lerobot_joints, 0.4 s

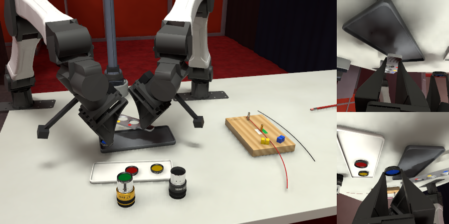R joints 30 41 63 73 57 -83, 426 -24 65, -22 50 -84, -91 -41 0, 30. L joints 25 25 93 71 51 -104, 350 83 55, -36 -53 -77, 81 -59 3, 23. Camera 1130 14 472, -89 14 -44, 16 99 1
{"right_j1.pos": 30.1, "right_j2.pos": 40.9, "right_j3.pos": 62.7, "right_j4.pos": 72.6, "right_j5.pos": 57.1, "right_j6.pos": -82.9, "right_grip.pos": 40, "left_j1.pos": 24.9, "left_j2.pos": 24.5, "left_j3.pos": 92.5, "left_j4.pos": 70.8, "left_j5.pos": 50.8, "left_j6.pos": -104.5, "left_grip.pos": 31}

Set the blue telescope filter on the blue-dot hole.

{"right_j1.pos": 35.1, "right_j2.pos": 31.9, "right_j3.pos": 73.4, "right_j4.pos": 77.6, "right_j5.pos": 57.8, "right_j6.pos": -93.7, "right_grip.pos": 37, "left_j1.pos": 24.9, "left_j2.pos": 24.5, "left_j3.pos": 92.5, "left_j4.pos": 70.8, "left_j5.pos": 50.8, "left_j6.pos": -104.5, "left_grip.pos": 17}
